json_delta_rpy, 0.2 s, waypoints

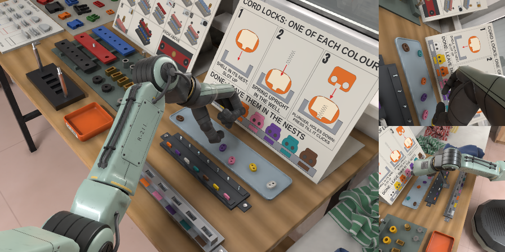R 764 -10 64, -3 -54 -84, 100 -2 -2, 11, tips 22 35 128, 23 78 131, 8 52 90, -13 48 80. Base. Camera 162 -255 713, 62 36 -70, 49 -87 -1

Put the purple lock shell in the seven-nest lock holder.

{"arm": {"position": {"x": 0.8, "y": 3.5, "z": -37.0}, "rotation": {"roll": -0.6, "pitch": -0.9, "yaw": 1.0}, "grip": 0.10, "thumb": {"thumb_x": -0.1, "thumb_y": -0.4, "thumb_z": -0.2}, "index": {"index_x": -0.2, "index_y": -0.7, "index_z": -0.5}, "middle": {"middle_x": -0.1, "middle_y": 0.0, "middle_z": 0.0}, "ring": {"ring_x": -0.2, "ring_y": 0.0, "ring_z": 0.3}}, "base": {"forward": -0.1, "left": 0.0, "turn_left": 0.0}}
